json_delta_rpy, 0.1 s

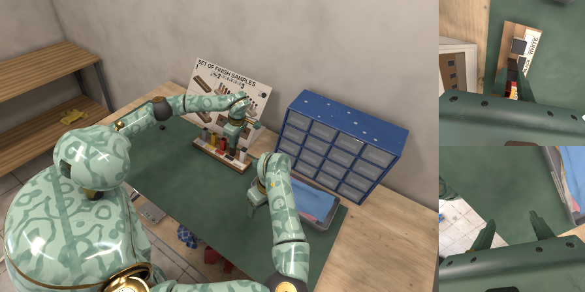R 503 -163 162, 0 0 -100, 100 0 0, 66. L 626 162 113, 1 -1 -100, -93 -37 -1, 20. Base. Camera 137 -433 884, 40 57 -72, 85 -53 5

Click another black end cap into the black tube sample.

{"left": {"position": {"x": -0.3, "y": 0.4, "z": 0.0}, "grip": 0.10}}
